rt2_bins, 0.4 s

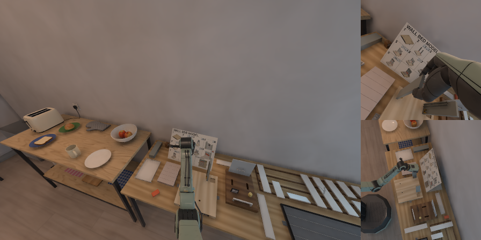R 656 317 251, -1 0 -100, 97 25 -1, 26, tips 20 25 149, 19 86 150, 8 54 76, -14 52 67. Base. Head 31 33. Camera 107 46 957, 72 43 -55, 51 -86 0

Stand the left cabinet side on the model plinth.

0 128 128 124 128 128 128 231 128 128 128 128 128 128 128 128 128 128 128 128 128 128 128 128 128
